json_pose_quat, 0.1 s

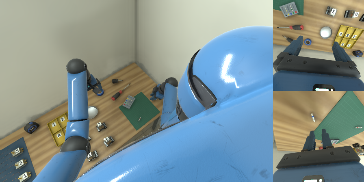R 377 -417 57, 31 28 -91, -66 75 0, 24. L 527 -73 270, 0 0 -100, 0 100 0, 94. Camera 84 -41 928, 40 -31 -86, -62 -79 0
{"right": {"position": [0.377, -0.417, 0.057], "rotation": [0.201, -0.346, 0.913, 0.077], "gripper": 0.024}, "left": {"position": [0.527, -0.073, 0.270], "rotation": [0.000, 0.000, -1.000, 0.000], "gripper": 0.094}}

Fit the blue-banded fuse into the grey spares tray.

{"right": {"position": [0.366, -0.437, 0.045], "rotation": [0.203, -0.365, 0.905, 0.084]}}
